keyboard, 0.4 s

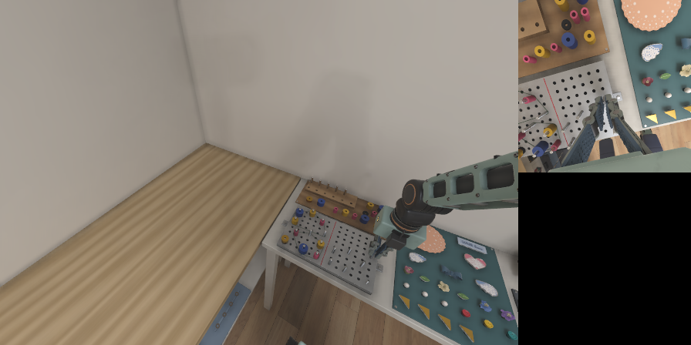R 359 590 301, 5 99 9, 86 0 -51, 6. Base. Camera 646, 0 66 75, 100 0 0

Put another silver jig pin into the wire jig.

> f8 s1 x6
